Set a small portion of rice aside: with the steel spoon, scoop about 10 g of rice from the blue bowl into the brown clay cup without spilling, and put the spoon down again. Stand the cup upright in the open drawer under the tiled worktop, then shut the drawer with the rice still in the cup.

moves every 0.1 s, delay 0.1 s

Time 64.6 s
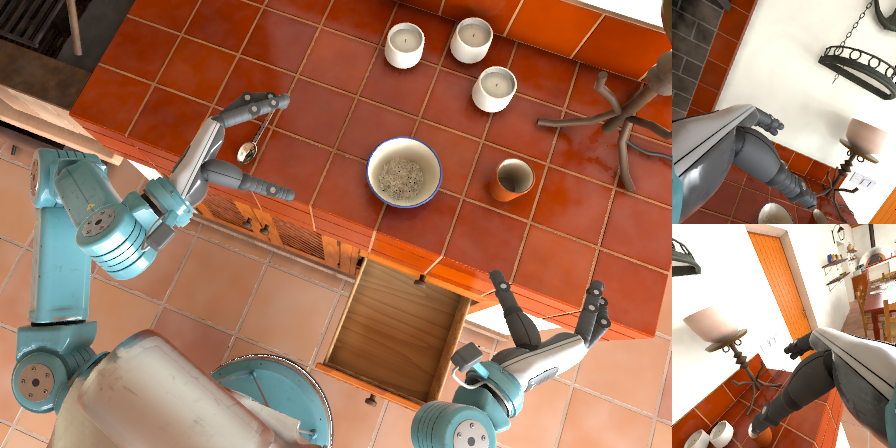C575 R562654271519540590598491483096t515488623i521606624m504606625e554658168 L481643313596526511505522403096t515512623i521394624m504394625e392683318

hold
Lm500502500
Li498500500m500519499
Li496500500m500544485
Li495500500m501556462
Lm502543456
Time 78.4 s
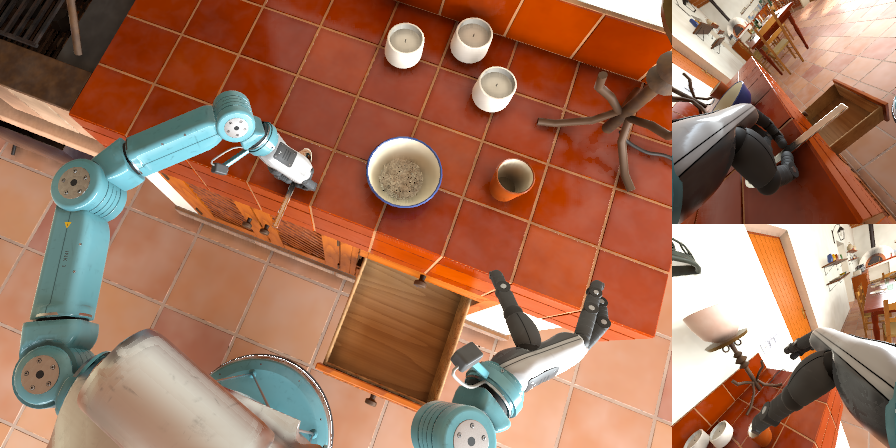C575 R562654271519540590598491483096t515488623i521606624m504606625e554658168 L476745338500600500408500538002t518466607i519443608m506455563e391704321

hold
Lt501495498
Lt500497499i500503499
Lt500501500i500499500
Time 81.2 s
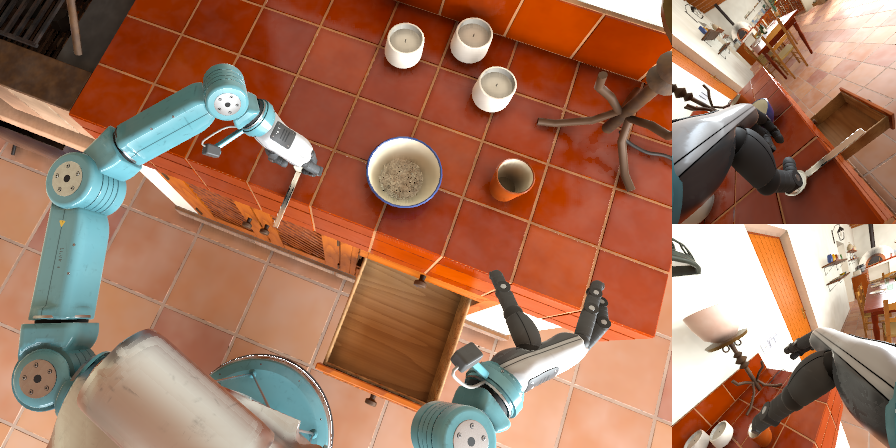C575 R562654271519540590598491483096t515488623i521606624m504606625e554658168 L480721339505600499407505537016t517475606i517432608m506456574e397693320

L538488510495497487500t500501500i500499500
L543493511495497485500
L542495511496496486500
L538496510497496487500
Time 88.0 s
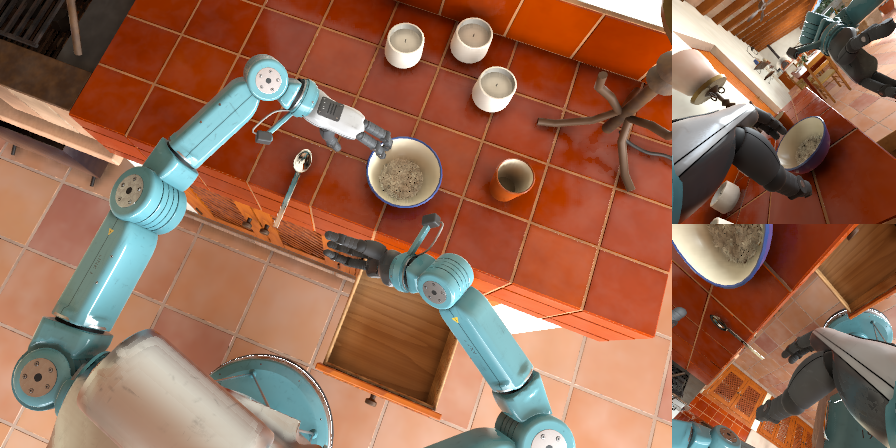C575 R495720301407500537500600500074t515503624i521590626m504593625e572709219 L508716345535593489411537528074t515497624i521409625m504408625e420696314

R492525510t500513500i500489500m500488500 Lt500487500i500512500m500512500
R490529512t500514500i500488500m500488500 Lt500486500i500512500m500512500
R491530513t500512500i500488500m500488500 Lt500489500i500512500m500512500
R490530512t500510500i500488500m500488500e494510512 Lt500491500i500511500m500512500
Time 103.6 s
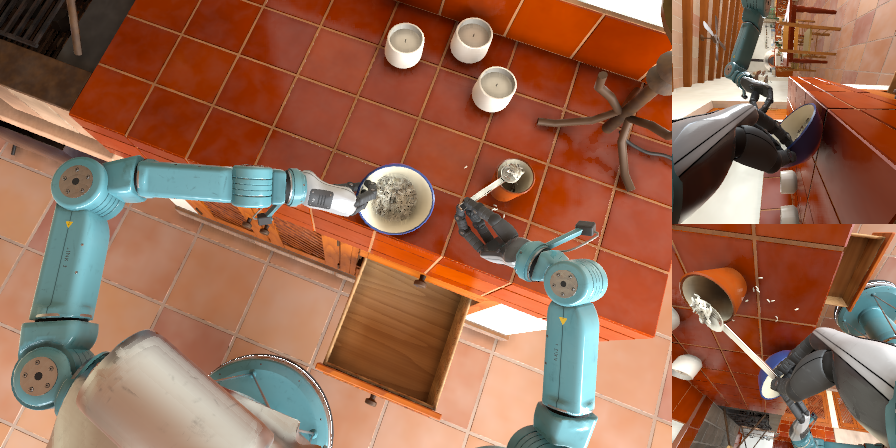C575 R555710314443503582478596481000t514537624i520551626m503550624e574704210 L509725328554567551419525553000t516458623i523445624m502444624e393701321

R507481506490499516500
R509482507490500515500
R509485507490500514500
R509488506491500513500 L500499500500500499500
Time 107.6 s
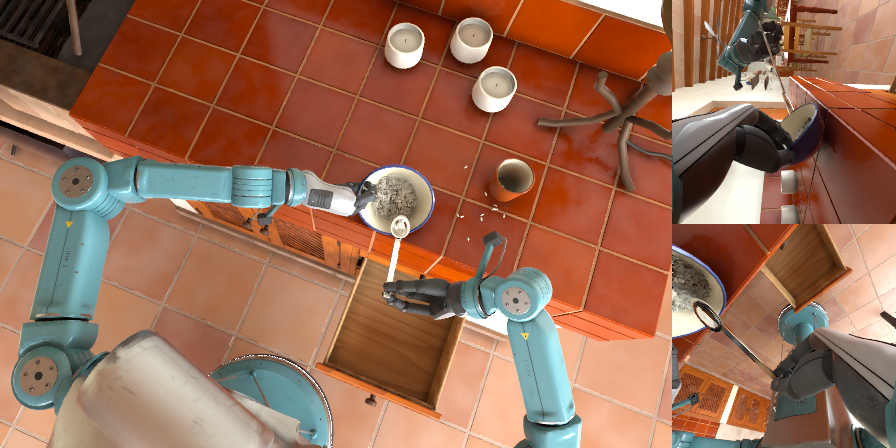C575 R520718279403510523503595470000t514537624i520551626m504550625e575706205 L509725328554567551419526553000t516458623i523445624m505443625e393701321

R499522506
R500518506502501500500
R501515507503501500500
R501513508503500499500
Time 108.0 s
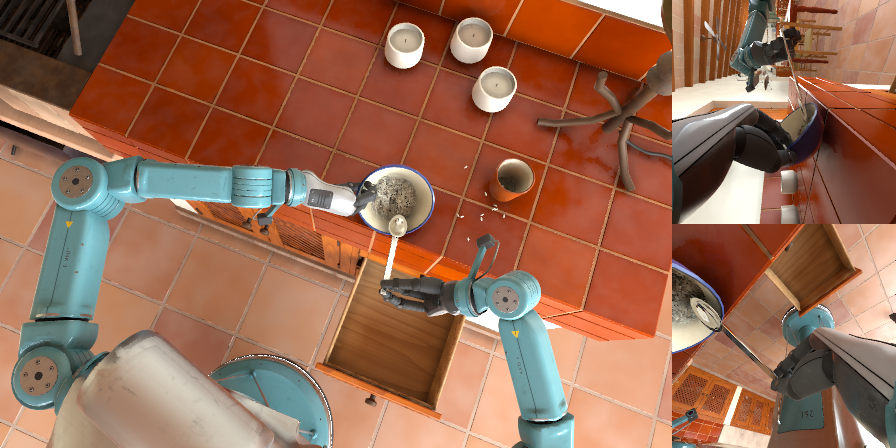C575 R520726282404509525502596473000t514537624i520551626m504550625e575709205 L509725328554567551419526553000t516458623i523445624m505443625e393701321

R501511510503500499500
R501511511504500499500
R502512510506500498500
R502513510509500497500
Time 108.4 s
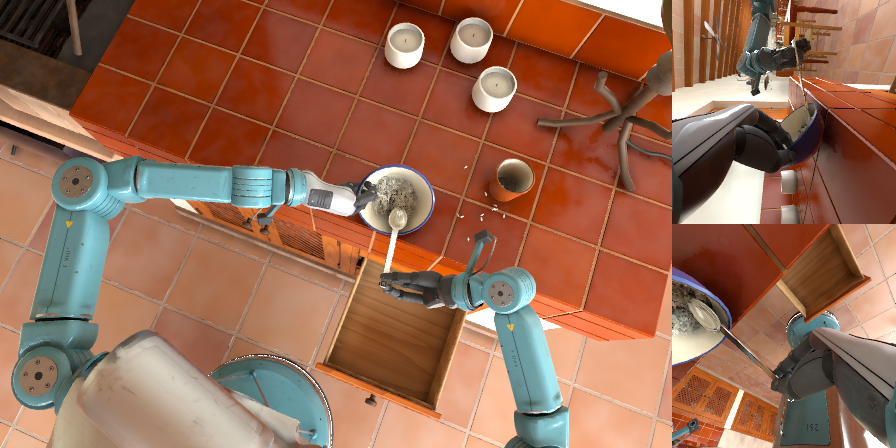C575 R521732286404509525504598479000t514537624i520551626m504550625e574711207 L509725328554567551419526552000t516458623i523445624m505443625e393701321

R501512509511500497500t500516494m501494497
R501511508511501497500
R503509508512501497500
R503508508512500497500
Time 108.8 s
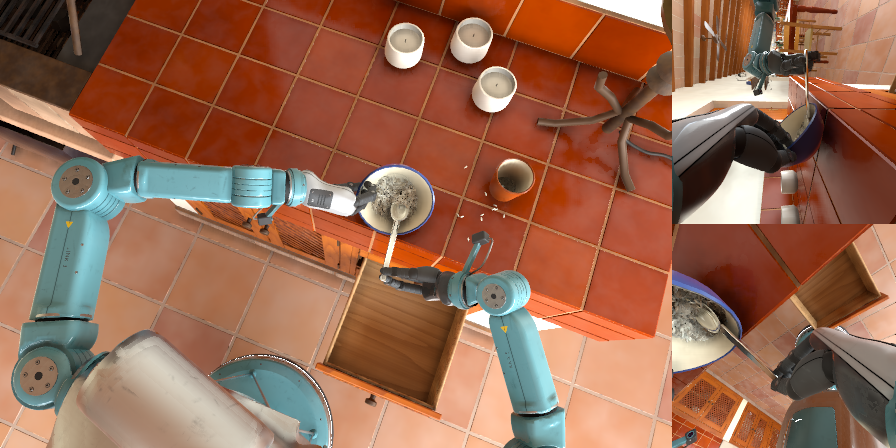C575 R522736290404509527508600495000t514537624i520551626m505550625e574713205 L509725328554567551419526552000t516458623i523445624m505443625e393701321

R502506508511500497500
R502504509510500497500
R503501509508501498500
R503500509507501498500 Lt507471485
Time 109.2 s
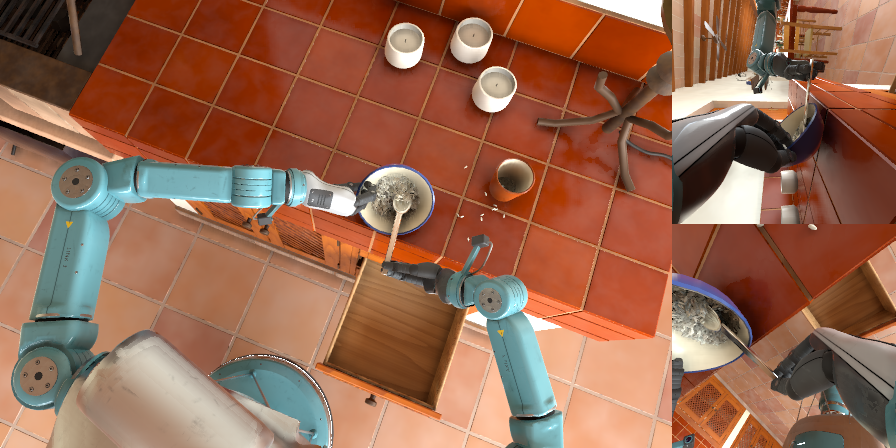C575 R523738293404510528512599509000t514537624i520551626m505550625e574714204 L509725328554567551419526552000t516458623i523445624m505443625e393702321

R502499509506500498500
R501497507505500499500
R501495503
R500493499
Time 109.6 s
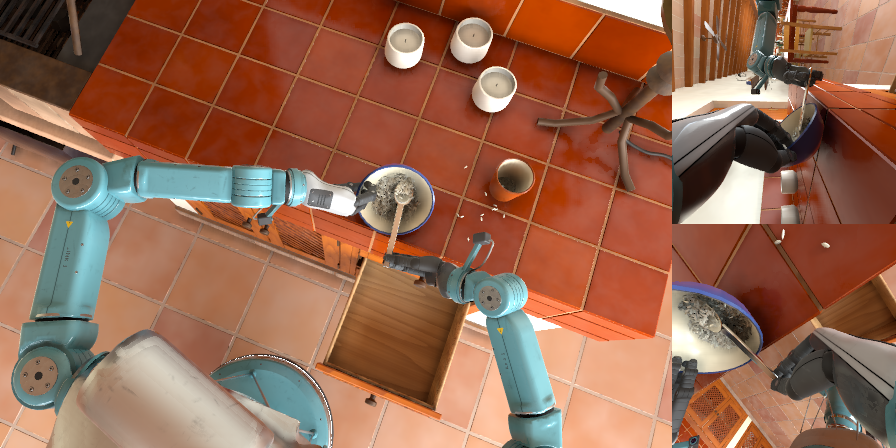C575 R524737296405509529514598517000t514537624i520551626m505550625e574714205 L509725328554567551419526552000t516458623i523445624m505443625e393701321

R499492498501500500500
R499492498
R499492498501500499500
R498494498502500499500
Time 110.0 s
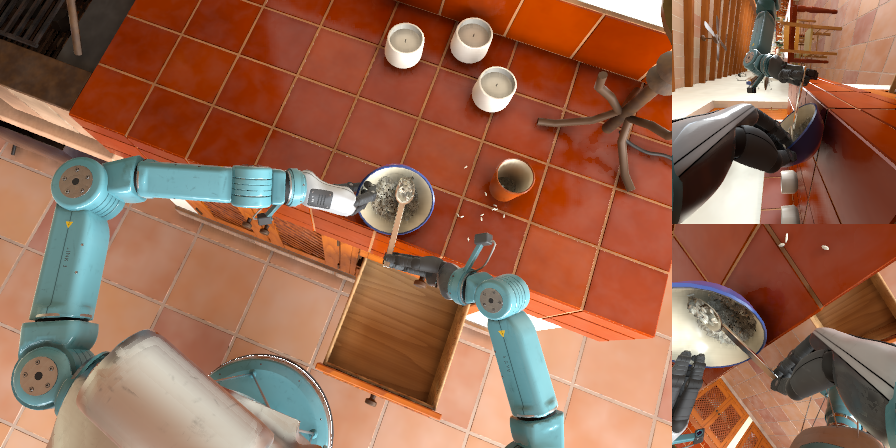C575 R523734296405510529515597518000t514537624i520551626m505550625e574713204 L509725328554567551419526553000t516458623i523445624m505443625e393701321

R497498497504500499500
R497501496506500499500
R497502496507499501500
R497502496505499503500t501517494i500488495
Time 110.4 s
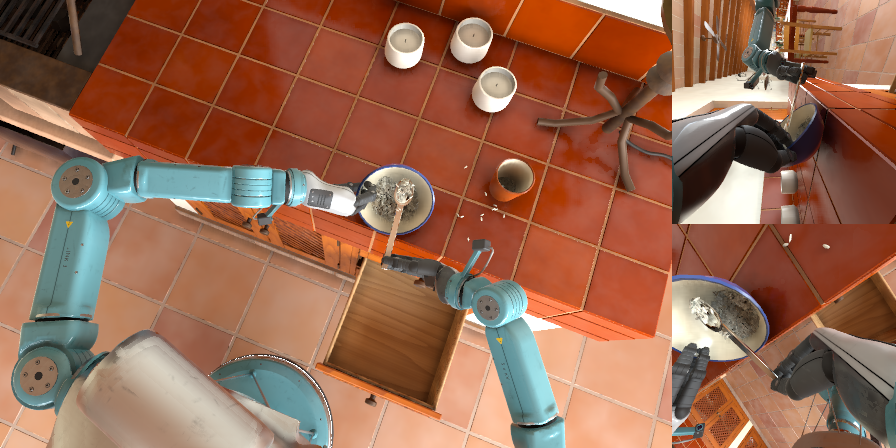C575 R522733294405508529516596525000t514537624i520551626m505550625e574713201 L509725328554567551419526553000t517458623i523445624m505443625e392701321

R498500496502499505500
R498496496500499505500
R498491496495500498500i499490496e502490501
R499489495492501490500e502486506
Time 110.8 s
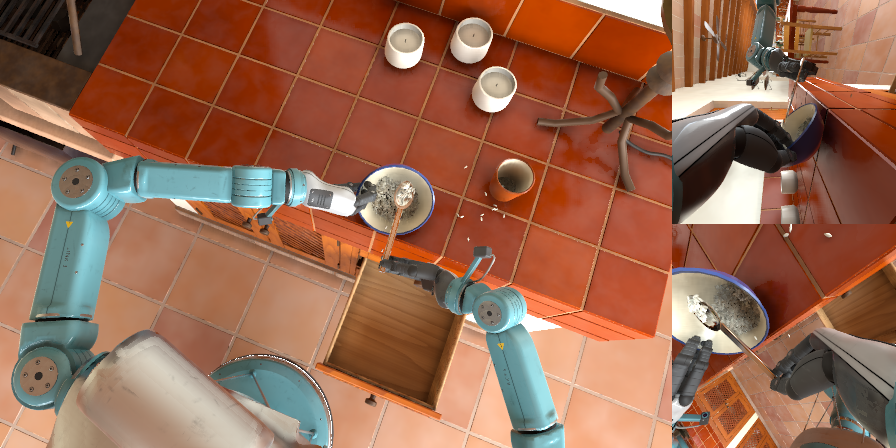C575 R521732293404503529511596526000t515537624i522550626m505550625e574714200 L509725328554567551419526553000t516458623i523445624m505443625e393701321

R500489496493502490500
R500492496495501495500
R499495494499500502500
R498497493502499506500
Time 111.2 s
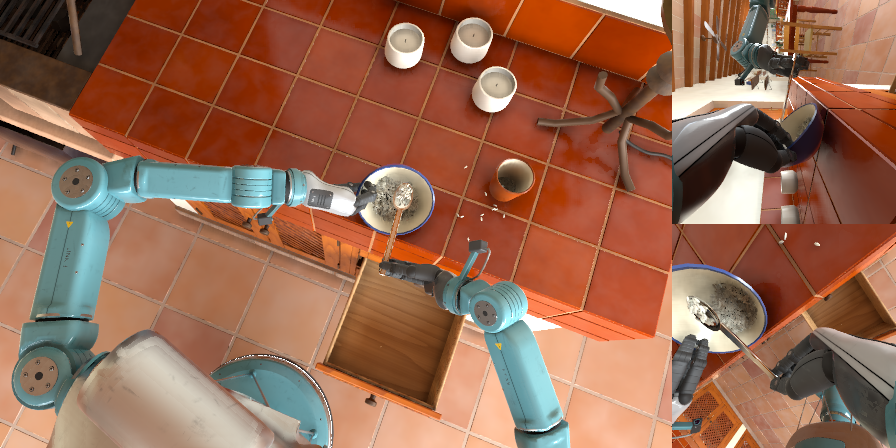C575 R521728290405514529520597517000t515537624i522551626m505550625e575709200 L509725328554567551419526553000t517458623i523445624m505443625e393702321

R498496491
R498494489501500502500
R498493489
R499494490
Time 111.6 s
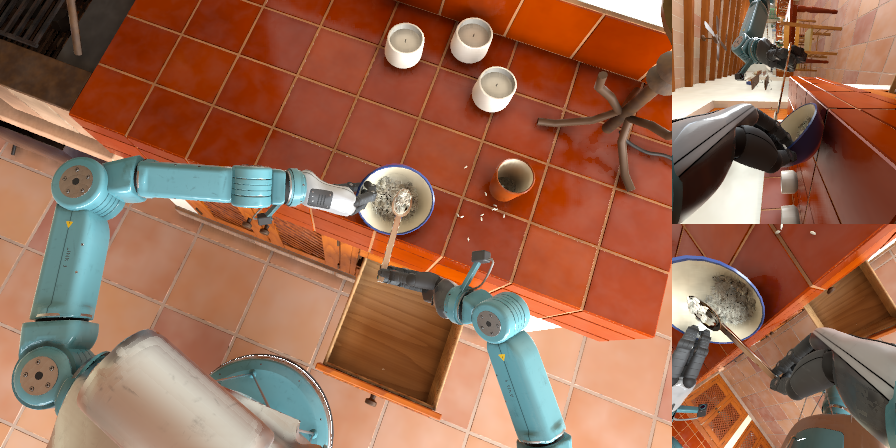C575 R520726286405509529515597519000t515537624i522551626m505550625e575708196 L509725328554567551419526553000t517458623i523445624m505443625e392702321

R499496494
hold
hold
hold
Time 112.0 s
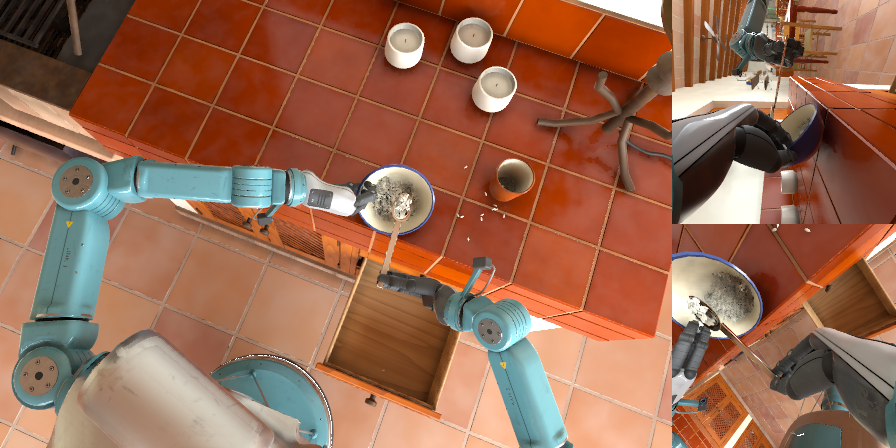C575 R519725285405509529515597519000t515537624i522551626m505550625e575707194 L509725328554567551419526553000t517458623i523445624m505443625e392702321

hold
hold
hold
hold
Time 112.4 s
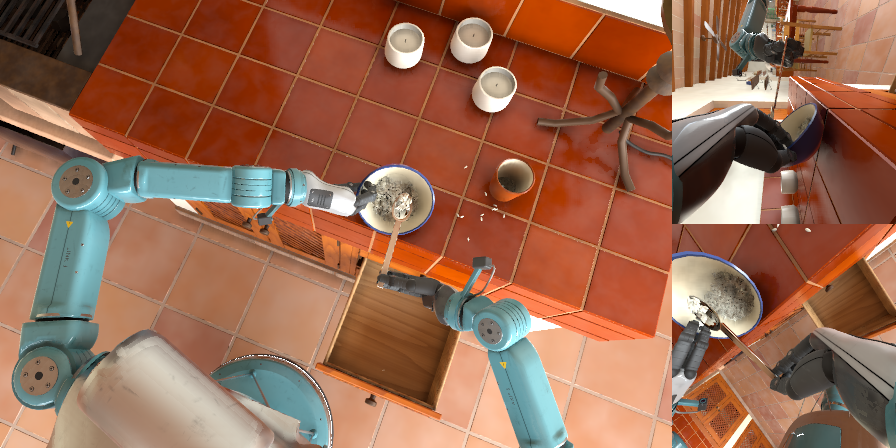C575 R519725285405509529515597519000t515537624i522551626m505550625e575707194 L509725328554567551419526553000t517458623i523445624m505443625e393702321

R503499499500501500500t501517494m500493496
R506499498500502500500
R509498498499504500500
R510498498499505500500
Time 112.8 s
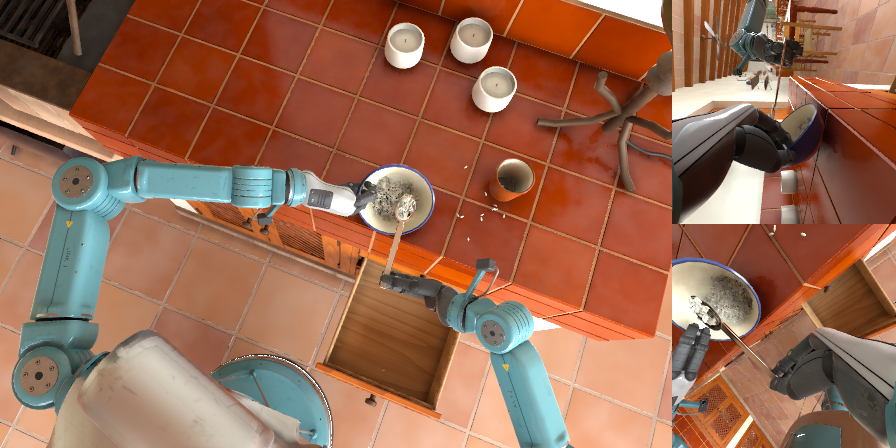C575 R521725284405509531516597518000t516537624i522551626m504550625e575707193 L509725328554567551419526553000t517458623i523445624m505443625e392702321

R512497498499506500500
R514497499499507501500
R515497501499508501500
R515498503499508500500
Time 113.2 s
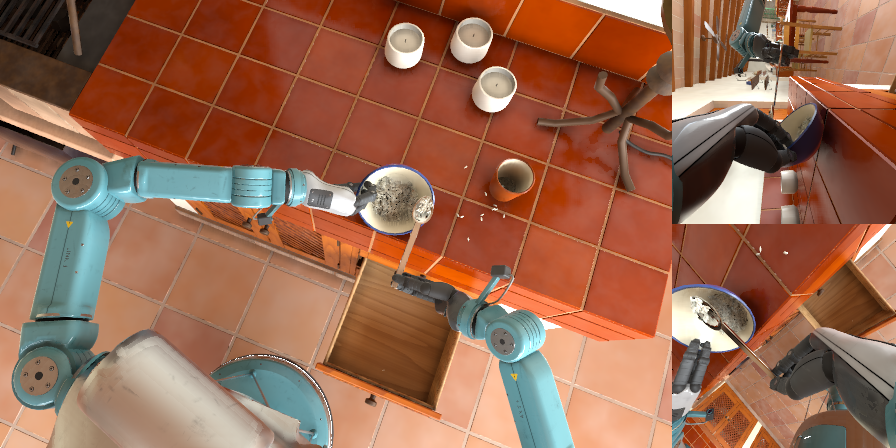C575 R527723284409509541516598514000t516537624i522551626m504550625e574705188 L509725328554567551419526553000t517458623i523445624m505443625e392702321

R515498506499508500500
R514498508499508500500
R514498511499509501500
R514499513500509501500
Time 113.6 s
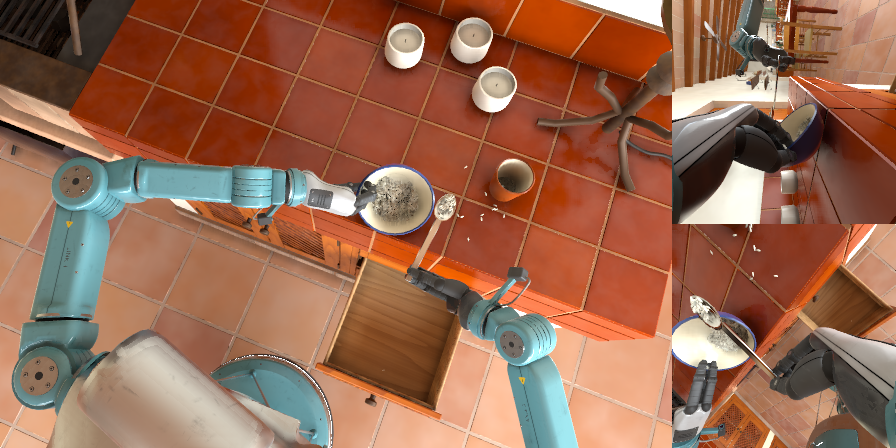C575 R533723287414510551518598511000t516537624i522551626m504550625e574705187 L509725328554567551419526553000t517458623i523445624m505443625e392702321

R514499514500509500500
R514499515500509500500
R513499516499509500500 Lt508471485m500513493
R514500517499509500500
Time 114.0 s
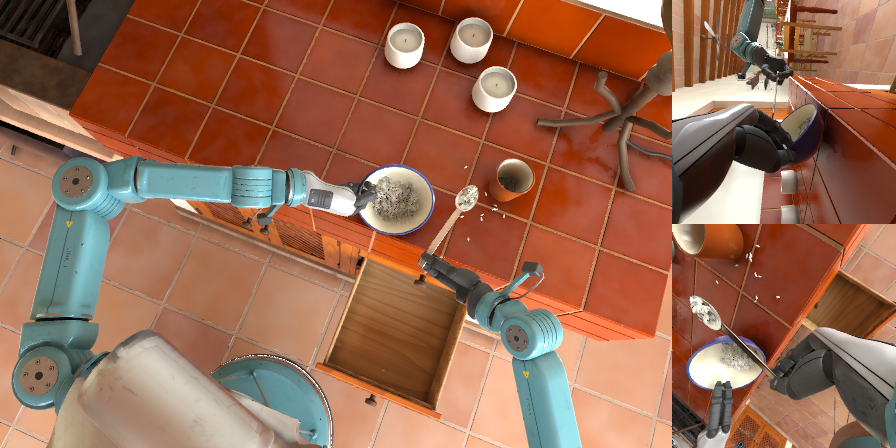C575 R540722294423509563518598507000t516537624i522551626m504550625e575705190 L509725328554567551419526552000t517458623i523445624m505443625e392702321

R514500517500509500500
R514499517500509500500
R514499518500509500500
R515499518500509500500
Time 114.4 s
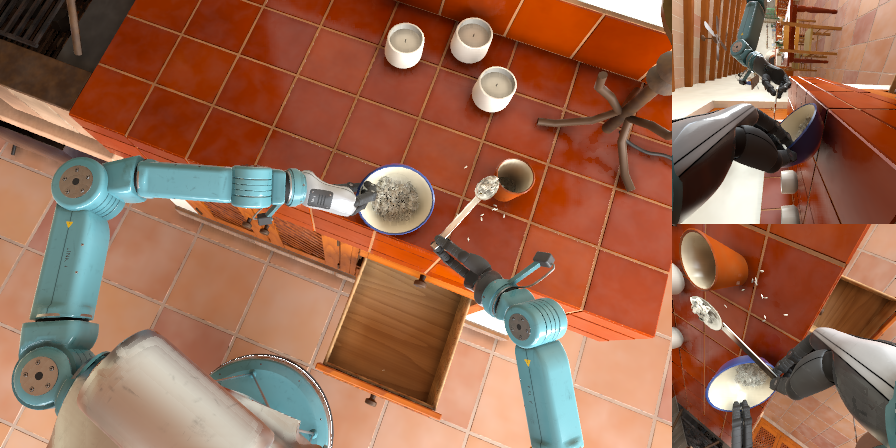C575 R547722302431510572519598505000t516537624i522551626m504550625e575707195 L509725328554567551419526553000t517458623i523445624m504443625e393702321

R515500518500509501500
R514499517499508501500
R512499515499507501500
R509498512499506501500
